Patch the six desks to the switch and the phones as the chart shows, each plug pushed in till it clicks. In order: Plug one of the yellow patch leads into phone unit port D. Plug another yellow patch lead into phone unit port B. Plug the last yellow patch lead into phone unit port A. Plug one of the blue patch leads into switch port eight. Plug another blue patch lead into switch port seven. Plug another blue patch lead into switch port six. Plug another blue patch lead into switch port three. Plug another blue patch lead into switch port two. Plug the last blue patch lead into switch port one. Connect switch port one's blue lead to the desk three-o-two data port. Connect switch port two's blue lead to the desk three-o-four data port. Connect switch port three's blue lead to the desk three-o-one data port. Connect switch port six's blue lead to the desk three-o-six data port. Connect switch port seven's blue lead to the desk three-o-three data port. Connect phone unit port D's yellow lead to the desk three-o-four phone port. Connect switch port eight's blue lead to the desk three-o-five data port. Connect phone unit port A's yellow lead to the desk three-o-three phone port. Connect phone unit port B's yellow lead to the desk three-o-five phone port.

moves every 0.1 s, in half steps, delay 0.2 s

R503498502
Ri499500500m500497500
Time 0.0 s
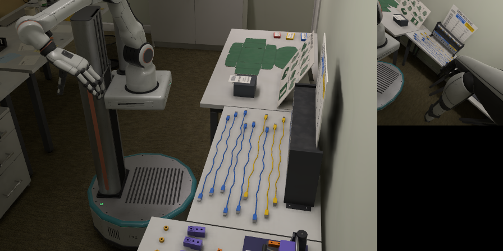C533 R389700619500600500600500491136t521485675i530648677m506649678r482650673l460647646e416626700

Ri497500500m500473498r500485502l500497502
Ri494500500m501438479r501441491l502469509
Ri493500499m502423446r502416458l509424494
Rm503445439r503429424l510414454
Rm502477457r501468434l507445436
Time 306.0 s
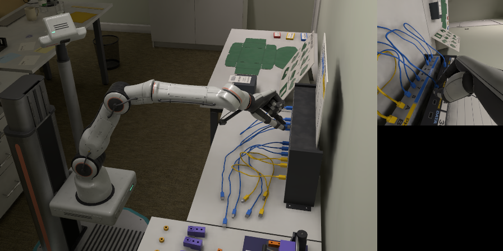C533 R586736605575564484524497597000t522551677i523582679m509564589r485561579l469560572e431698599

Rt501515496i502486496
Rt500517495i502484495
Rt500519494i502482494
Rt501522492i503479492
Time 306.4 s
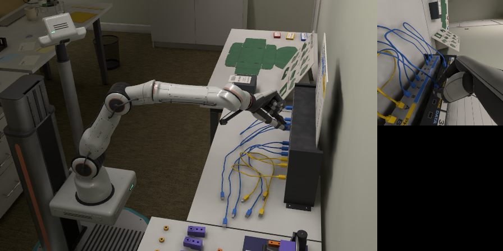C533 R586735605575565484524497597000t523551677i523581679m509564589r485561579l469560572e432698599

R497498498i504478492
R491498499
R492498497
R493498496t501515495i502483494
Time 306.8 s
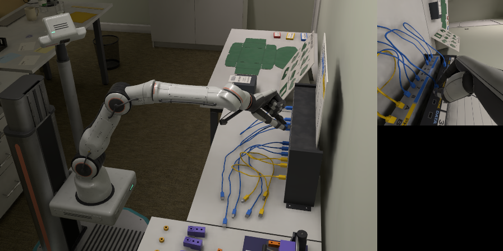C533 R586735605575564484524497597000t523552677i522581679m509564589r485561579l469560572e432698599

R499496494t500510497i501488496
R502496497
R507498497
hold
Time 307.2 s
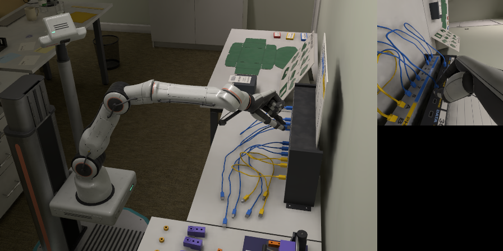C533 R585735605575564483524497597000t522552677i522581679m509564589r485561579l469560572e431698599

R505500496t500513496i502486496
Rt501515496i503484495
Rt500517495i503482494
Rt500518494i503479492
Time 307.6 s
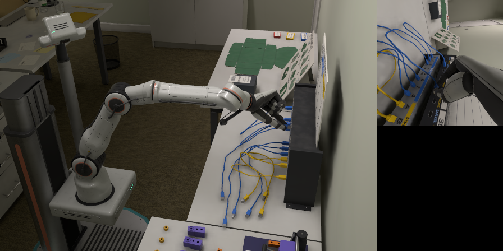C533 R586735605575565484524497597000t523552677i522582679m509564589r485561579l469560572e432698599

R500500496t501520493i504476491
R497500498t500520493
R491500499
R492498505t500517494i503479493
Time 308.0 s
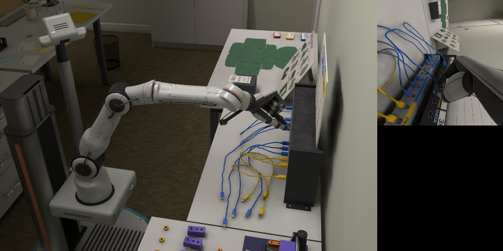C533 R586735605575564484524497597000t523553677i522582679m509564589r485561579l469560572e432698599

R496496510500498500500t501511496i502485495
R500496507t501509497i501488496
R504498500t501510497
R507498497t501511497
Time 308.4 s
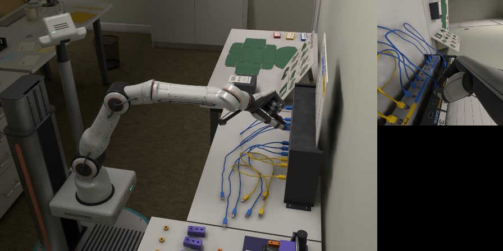C533 R585735606575564484524497597000t521552677i523581679m509564589r485561579l469560572e431698599

R504498498
R504498498t501514496i502487496
Rt501516495i502485495
Rt501518494i503483494
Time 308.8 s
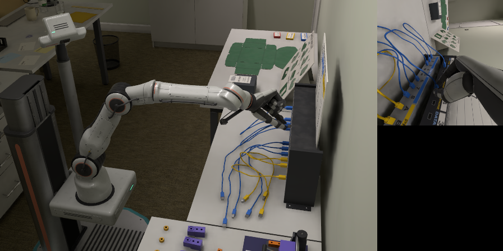C533 R586735606575565484523497597000t522551677i523581679m509564589r485561579l469560572e432698599

Rt501520494i503481494
Rt501522493i503479493
R499498497i503478492
R494498498i504478492
